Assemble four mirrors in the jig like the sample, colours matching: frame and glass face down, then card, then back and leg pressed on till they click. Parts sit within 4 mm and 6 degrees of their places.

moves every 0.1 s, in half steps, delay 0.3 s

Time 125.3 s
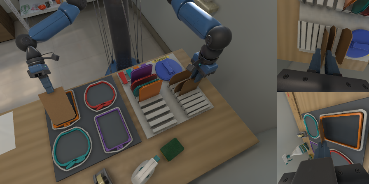C560 R397651334531567432472574561001e423602440 L565642346501600500459500591016e542586423

hold
hold
L500500500
hold
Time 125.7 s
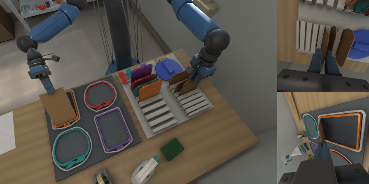C560 R397652334531567432472574561008e423602440 L565644346501600500459500591016e542586423

hold
R499500502 L500496500
R498512506504500501500 L500482500
R495526514509500504500 L500464500499500502500
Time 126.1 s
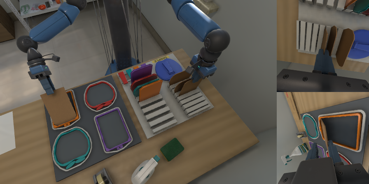C560 R397653334531567432472574561030e423602440 L566644346501600500459500591001e542586423

R492540517514500508500 L494454498494500511500
R490550520518500509500 L488454496490500523500
R491554518518500509500 L480466493482500539500
R493554515517500508500 L474478488477500553500
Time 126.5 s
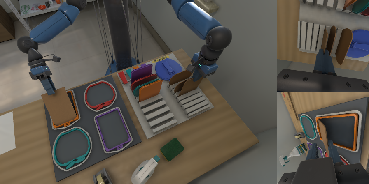C560 R396655336530570435471572563030e423602439 L566640346500600499459501591001e542586423

R496546512515500507500 L471482485475500559500
R497536508512500507500 L467480480474498561500
R497524508509500504500 L455472466479492557500
R496514509 L441460452486488552500
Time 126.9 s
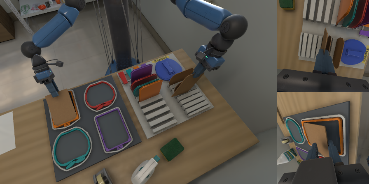C560 R394667339525579445467561572030e422602437 L561632344473595488459500591001e547587425

R493506512 L425448440497484550500
R493500515 L413438436510482550500
R492492517 L407432444520484550500
R493482515 L405434460528488552500
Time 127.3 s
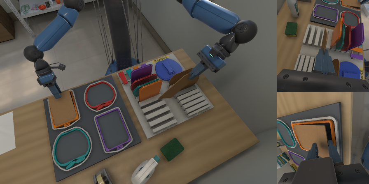C560 R394673341523584450465555576030e421602436 L551626337437573472455496589001e552585425

R507464508496492495500 L403440479540496550500
R527448498488484489490 L402450496546502548500
R555436484480472480500 L402464513550506543500
R577428475473460472500 L404480527553510536500
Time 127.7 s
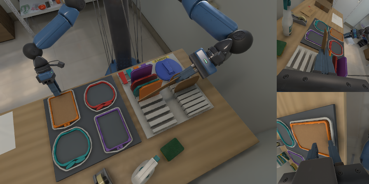C560 R392671345523584450465555576030e422602438 L531612325417548472452465581001e550580416

R588420474467454467500 L405492538554514531500
R593418478464454465500 L410500542552516527500
R592416485462454464500 L429506537541514519500
R590412491461452465500 L454506528529512512500
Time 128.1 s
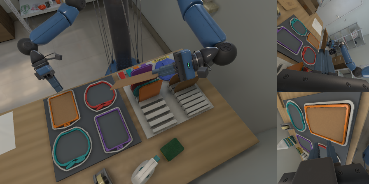C560 R403658342544572446460569560020e422602438 L510604328404526490473425560001e545575410

R586410495458454466500 L478504516515506507500
R586410500458454466500 L495500504504502501500
R582410502459454464500
R576414505461456465500
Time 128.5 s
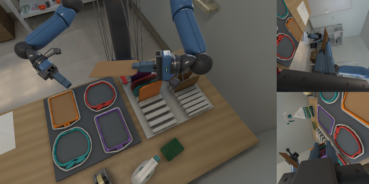C560 R423640338577542452466591523020e419602433 L494605335401512506491407534001e539574407

R568420507463462467500
R555432507467468470500
R536454505477478480500
R520474503489488492500
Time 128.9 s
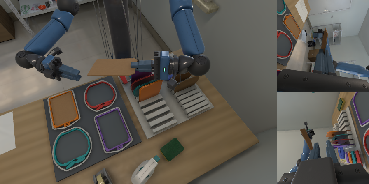C560 R441620338596507475489598485020e417600425 L493605336401512508492406532001e539574407

R509490502495494496500
R502496501
hold
hold
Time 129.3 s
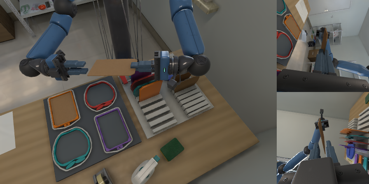C560 R450610339599489492508594468020e416599418 L493605336401512508491406533001e539574407

hold
hold
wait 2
L502498501
hold
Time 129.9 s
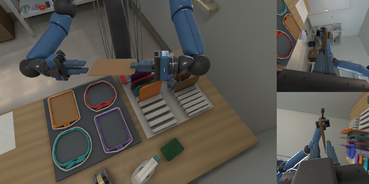C560 R450609339599489493508594467020e416599417 L493605336401512508491406533001e539574407

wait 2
R514498498
R530496497
R540496498
R538496499
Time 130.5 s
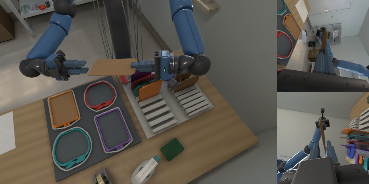C560 R450609339599489493508594467020e416599417 L493605336401512508491406533001e539574407

R526496499
R511498498501502498480
R503500500
R499500502500500500500
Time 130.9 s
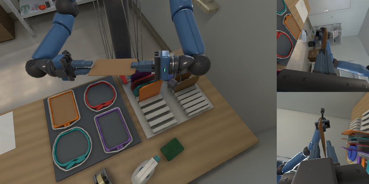C560 R458609339599489493508594467020e418599419 L493605336401512508491406533001e539574407

hold
R500500500
hold
L500500500500500500515
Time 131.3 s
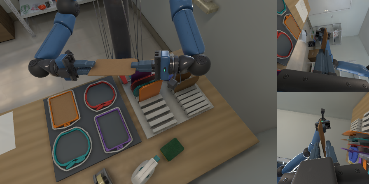C560 R459609338599488492509594468012e419599419 L493605336401512508491406533001e539574407

hold
hold
hold
hold
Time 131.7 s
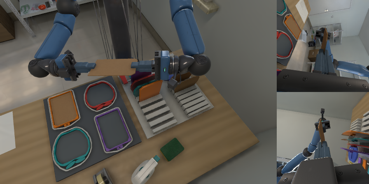C560 R459609338599488492508594468001e419599419 L493605336401512507491406533001e539574407

hold
L503500502
R491502498503502502500 L515502504497500498500
R483508492506504505500 L531506506496502492500
R489518479516512515500 L551522516489508479500
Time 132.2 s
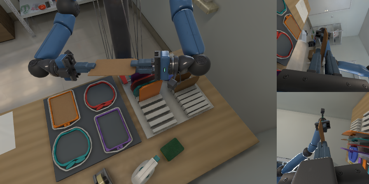C560 R459609338599488493509594468001e419599419 L493605336401512507491406533016e539574407

R501530463526522525500 L565542527478512466500
R515542451535530529500 L572556535471516455500
R525550444540536533500 L578564539470518447500
R527556445542542534500 L581566539471520443500
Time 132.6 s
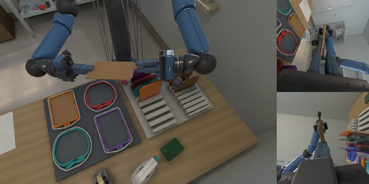C560 R457611336599495487502596474001e418599419 L500607337403520509485409537016e541574407

R524560448540546533500 L584564539469520441500
R519564449537550531500 L585560537472522441500
R514566453531554529500 L588558537475522441500
R507568458523558525500 L591556539476524439500
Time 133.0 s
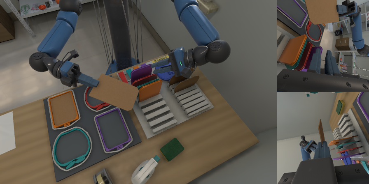C560 R461622324590525465475597506001e421600423 L517621345419557512460430560016e543580415

R502570464517560523500 L593554543479524439500
R497568475511556518500 L590548544482526441500
R495558484505546514500 L584542544487526445500
R494538491501530508500 L565534537491522456500
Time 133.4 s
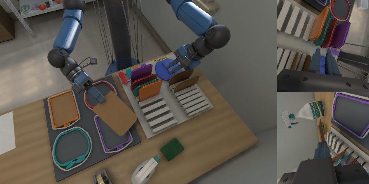C560 R464636313563553443466585541001e425601427 L537634353454589508448467579016e541588426

R496520495499516504500 L543522526493516470500
L520510513497508485500
R500502500500502500500 L505504504499502494500
hold
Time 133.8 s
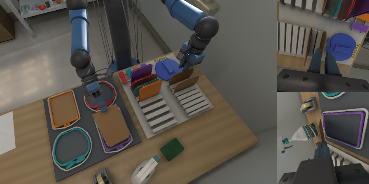C560 R463648309536561429474579555001e427601428 L555643363493600502456495590016e537595438

hold
hold
hold
R500506500 L499516502
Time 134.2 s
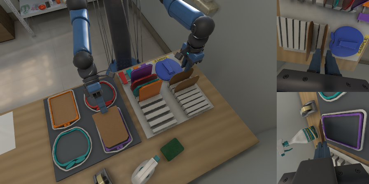C560 R463650309533561428475579556001e427601428 L558644364500600500459500591016e536596440

R500512500 L500532500
R499516502 L500540500
R499518502 L500538500
R500516500 L499528502
R500510500500500500529 L499516502500500500484
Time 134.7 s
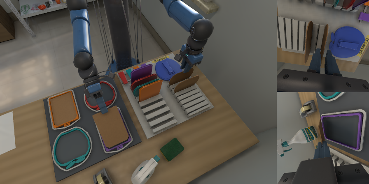C560 R463651309533561428475579556001e427601428 L558648364500600500459500591016e536596441

R500504500
hold
L500500500
hold
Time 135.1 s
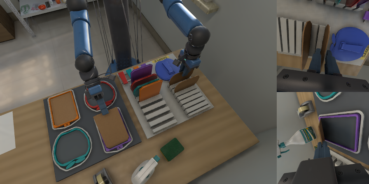C560 R463654309533561428475579556001e427601427 L558654364500600500459500591016e536596441

hold
hold
hold
R499502502502500501500 L500496500
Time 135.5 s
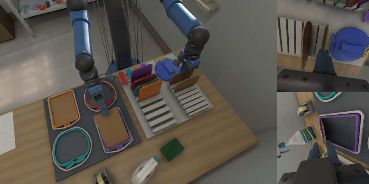C560 R463654309533561428475579556030e427601427 L558654364500600500459500591001e536596441

R498514506506500505500 L500482500
R494528511512500507500 L500464500498500503500
R493544515518500509500 L500448500494500511500
R492552517523500510500 L500440500490500523500
R495554514523500510500 L500442500484500538500
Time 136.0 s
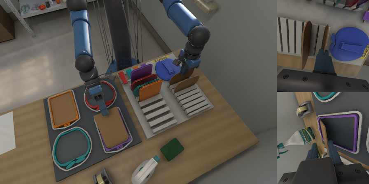C560 R463656309532563430474577558030e427601427 L558653364500600500459500591001e536596441

R494550511520500510500 L502448501477500553500
R497538508517500508500 L500450503472500559500
R498524509511500506500 L496446502474500561500
R497512510505500504500 L476434505480500563500
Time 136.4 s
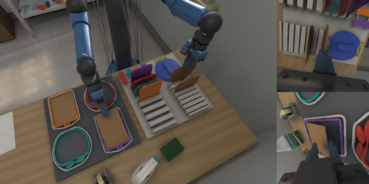C560 R461667312527576441469565569030e428600422 L557641364483598492459500591001e539596442

R493506512 L456422502486498562500
R491498516 L431424485500498560500
R489492517501500498500 L411434465514496558500
R491480516501498498500 L404456444527496551500
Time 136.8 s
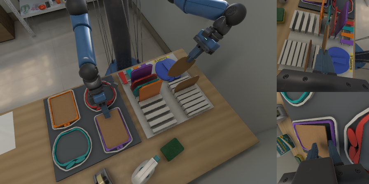C560 R461673314524582447466558574030e429599419 L556628365441577476459497591001e546596445

R492468517500494497500 L404476432537496541500
R491456516499484492500 L402488428545496534500
R488444516496472482490 L398494432548496529500
R482430517491460473500 L392494440549498525500
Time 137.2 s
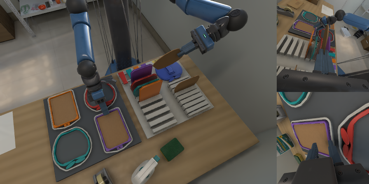C560 R459671318525582448466558574030e428600423 L538615358415548478462473588001e547594439

R475420519483452467500 L388490449550500523500
R474410518475452463500 L386482461553502523500
R474406518468454463500 L391476472555504524500
R477404520462456464500 L411474482546506522500
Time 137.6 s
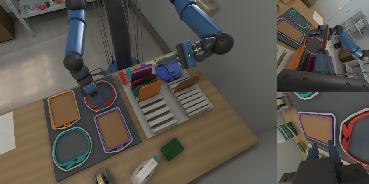C560 R456659322544576452459565565022e425601429 L516612343406533491471436571001e544587424

R483404522458458463500 L434476490535506517500
R492406527455460463500 L465484496520504510500
R499412532454462465500 L488492499
R509418534455464463500 L499496502502500501500
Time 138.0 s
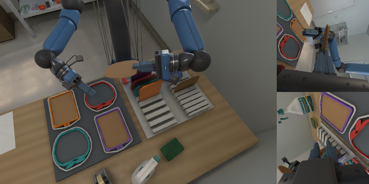C560 R450639326577548459463587532020e421601428 L493607337401516504487410541001e538578411

R518426536457464464500
R525442534461468468500
R525456527472476474500
R518474516485486483500
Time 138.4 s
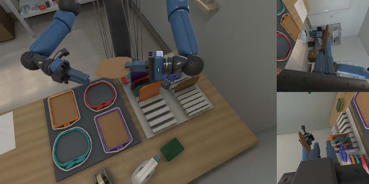C560 R450619333596513474485598491020e418600424 L488605336401511508492406532001e536575408

R510488507493492492500
hold
hold
hold
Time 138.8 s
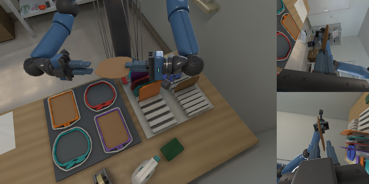C560 R455609338599490491507595469020e418599419 L488605336401511508492406532001e536575408

R516498499
R531496499
R538496499 L500500500
R537496498
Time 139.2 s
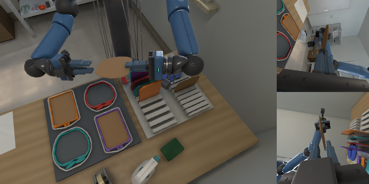C560 R455609339599489493508594468020e418599418 L488605336401511508492406532001e536575408

R526496499
R511498498500502500480
R503500500
hold
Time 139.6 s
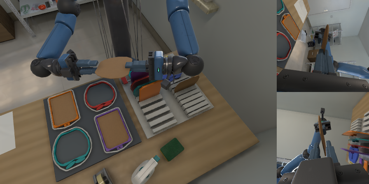C560 R463608338599489493508594468020e420599419 L488605336401511508492406532001e536575408

hold
hold
hold
L500500500500500500515
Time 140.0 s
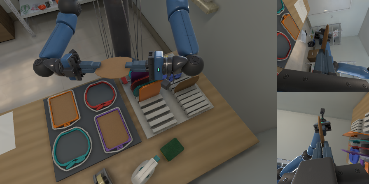C560 R464608338599489492508594468002e420600420 L488605336401511508492406532001e536575408

hold
hold
hold
hold
hold
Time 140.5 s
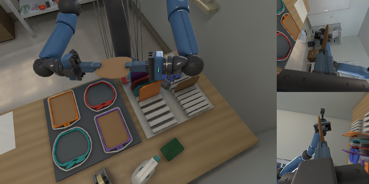C560 R464608338599489492508594468001e420600420 L488605336401511508492406532002e536575407

R499500502 L503500502
R489502502502502501500 L516502502498500496500
R476510502508504503500 L533508503494500491500
R473524502517514511500 L554524506486504479500
R476538502528524519500 L571544509477508467500
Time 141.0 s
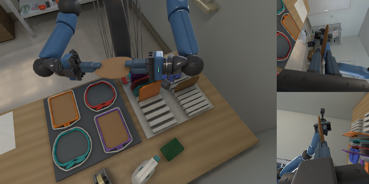C560 R464608338599489492508594468001e420600420 L488605336401511508492406532016e536575408

R483550502538532526500 L583556513470512454500
R488560503543538530500 L592562515466514446500
R486570505543540533500 L599562515464516445500
R482574507541542536500 L603558513467520445500
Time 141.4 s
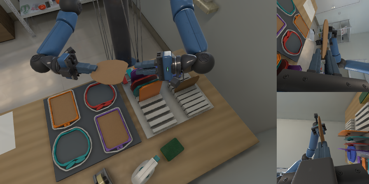C560 R459613338598499481497598480001e420601426 L499611337404527508479412542016e540575408

R477576510536544538500 L605556514471522443500
R472578517533546535500 L606554516473522439500
R466576525530550533500 L606554523476522439500
R463572535527552533500 L605550530482524438500
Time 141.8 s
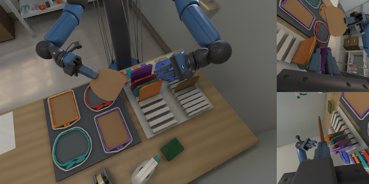C560 R456628339585532458472595517001e424602441 L521625340424565507455441567016e544578413

R464562543521552529500 L602548535487524437500
R468550546514548521500 L595544537490524440500
R476534535507534513500 L575534534495520451500
R487518520504520508500 L552524527497514465500
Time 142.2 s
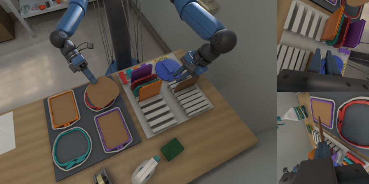C560 R449645344553563443463578551001e426601457 L545636345461592502449477583016e544584420

R494508508 L526512512499508482500
L506504502500502493500
R500502500
hold
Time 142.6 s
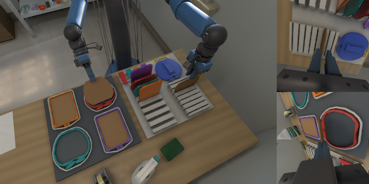C560 R444653352529572437470570565001e423598468 L562644352497600500458499591016e541590428

hold
hold
R499498502 L499500502
R499498502 L499502502
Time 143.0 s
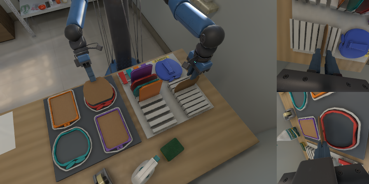C560 R444653352529572437470569566001e423598468 L563644352500600500458500591016e540590429

hold
hold
R502500501
hold
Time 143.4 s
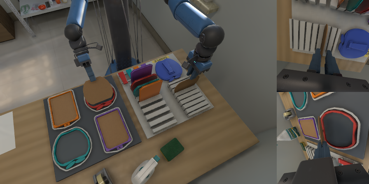C560 R443653353529572437470569565001e423598468 L563645353500600500458500591016e540590429

R499502502 L500506500
R500508500 L500522500
R500514500 L500534500
R498516499 L500540500
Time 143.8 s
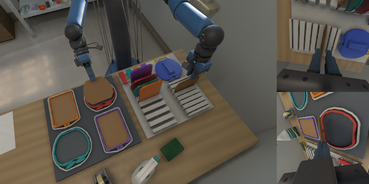C560 R444653353529572437470569565001e423598469 L563645353500600500458500591016e540590429

R498516499 L501534498
R500514500 L501522498
R500508500500502500529 L500510500499500502484
hold
